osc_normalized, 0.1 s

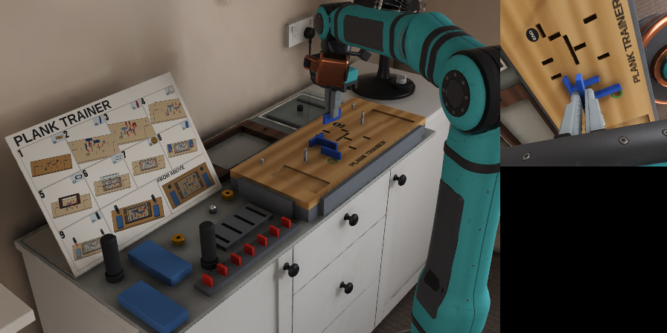R 583 -71 156, 0 1 -100, -97 -24 0, 6. Camera -563 661 792, 79 -35 -50, -42 -91 -3

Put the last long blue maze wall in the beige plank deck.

[0.033, -0.072, -0.096, 0.007, 0.001, 0.069, 1.00]
